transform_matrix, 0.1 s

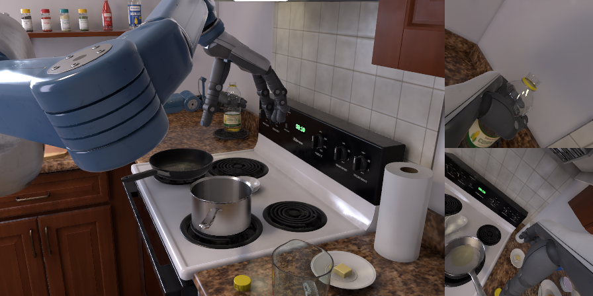R 607 -286 375, 0 0 -100, 100 0 0, 136, tips 21 -16 175, 30 148 177, 6 149 178, -18 150 173, -40 147 146. L 1032 654 163, 88 -43 -23, -44 -90 0, 13, tips 22 -41 173, 29 -79 175, 7 -71 176, -18 -85 172, -39 -103 155. Camera 241 -1120 615, 34 88 -33, 93 -36 0
right matrix: -0.001 1.000 0.001 0.607 1.000 0.001 0.001 -0.286 0.001 0.001 -1.000 0.375; gripper: 0.136; thumb: 0.021 -0.016 0.175; index: 0.030 0.148 0.177; middle: 0.006 0.149 0.178; ring: -0.018 0.150 0.173; little: -0.040 0.147 0.146
left matrix: 0.206 -0.437 0.875 1.032 -0.103 -0.899 -0.425 0.654 0.973 -0.002 -0.230 0.163; gripper: 0.013; thumb: 0.022 -0.041 0.173; index: 0.029 -0.079 0.175; middle: 0.007 -0.071 0.176; ring: -0.018 -0.085 0.172; little: -0.039 -0.103 0.155

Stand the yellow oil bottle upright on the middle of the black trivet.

right matrix: -0.002 1.000 0.001 0.607 1.000 0.002 0.001 -0.286 0.001 0.001 -1.000 0.375; thumb: 0.021 -0.015 0.175
left matrix: 0.213 -0.436 0.874 1.030 -0.104 -0.900 -0.424 0.655 0.972 -0.001 -0.237 0.156; gripper: 0.000; thumb: 0.027 -0.073 0.164; index: 0.028 -0.065 0.170; middle: 0.007 -0.064 0.173; ring: -0.018 -0.083 0.171; little: -0.039 -0.102 0.155
